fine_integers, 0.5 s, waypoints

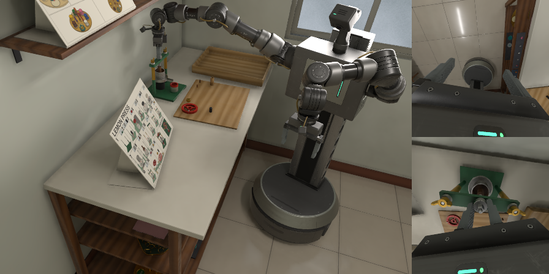R 369 -835 217, 0 0 -100, -78 -63 0, 29. L 607 103 234, 0 0 -100, 0 -100 0, 110. Base. Camera 1576 372 1001, -64 -46 -62, -61 79 5
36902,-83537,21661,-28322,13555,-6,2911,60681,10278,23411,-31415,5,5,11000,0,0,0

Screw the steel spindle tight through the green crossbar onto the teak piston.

36868,-83487,21611,-16461,26725,106,10,60694,10235,23419,-31416,6,0,11000,-6,13,1
